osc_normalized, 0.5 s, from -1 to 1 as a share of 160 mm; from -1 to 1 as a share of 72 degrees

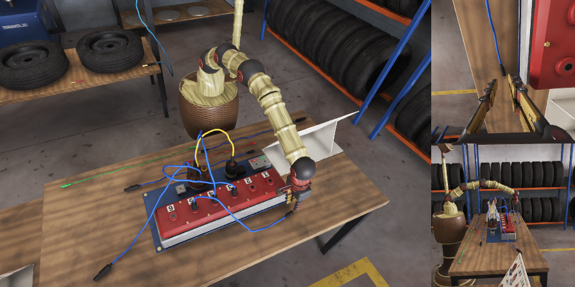R 842 -13 110, 2 15 -99, -99 12 0, 28. Base. Camera 1128 -549 1059, -58 31 -75, 46 89 1

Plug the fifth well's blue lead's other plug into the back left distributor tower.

[0.019, -0.025, -0.347, 0.024, 0.000, 0.123, 0.57, 0.000, 0.000, 0.000]
